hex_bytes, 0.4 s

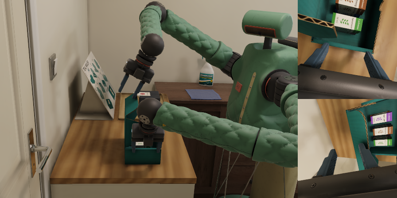R -67 399 1199, -43 90 -3, 90 43 6, 50. L 13 574 1064, -3 90 44, 100 1 7, 80. Camera 647, 1 33 94, 100 -4 0

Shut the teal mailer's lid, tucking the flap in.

7FBB258417E98008088C98018057FC8008007FF45C
